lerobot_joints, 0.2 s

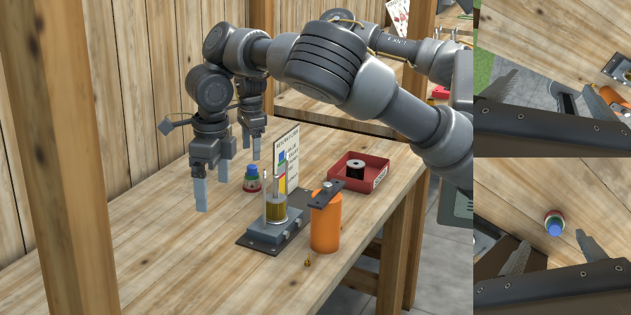R joints 103 17 -128 59 -66 28 -82, 660 -275 130, 0 1 -100, 59 -81 -1, 79. L joints 134 32 -131 91 -75 36 141, 549 332 331, 0 0 -100, 0 -100 0, 110. Torso joints 749. Base. Camera 165 1317 905, 29 -85 -43, -95 -31 -2
{"right_j1.pos": 102.9, "right_j2.pos": 16.9, "right_j3.pos": -128.1, "right_j4.pos": 59.4, "right_j5.pos": -65.6, "right_j6.pos": 28.0, "right_j7.pos": -81.9, "right_grip.pos": 72, "left_j1.pos": 134.1, "left_j2.pos": 31.7, "left_j3.pos": -131.3, "left_j4.pos": 91.2, "left_j5.pos": -74.8, "left_j6.pos": 36.0, "left_j7.pos": 140.7, "left_grip.pos": 100, "t1.pos": 749.4, "forward.pos": 0.0, "left.pos": 0.0, "turn_left.pos": 0.0}

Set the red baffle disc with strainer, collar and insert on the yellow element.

{"right_j1.pos": 100.2, "right_j2.pos": 17.1, "right_j3.pos": -128.6, "right_j4.pos": 58.3, "right_j5.pos": -63.6, "right_j6.pos": 26.6, "right_j7.pos": -82.2, "right_grip.pos": 72, "left_j1.pos": 134.1, "left_j2.pos": 31.7, "left_j3.pos": -131.3, "left_j4.pos": 91.1, "left_j5.pos": -74.8, "left_j6.pos": 36.0, "left_j7.pos": 140.7, "left_grip.pos": 100, "t1.pos": 749.4, "forward.pos": 0.1, "left.pos": 0.0, "turn_left.pos": 0.0}
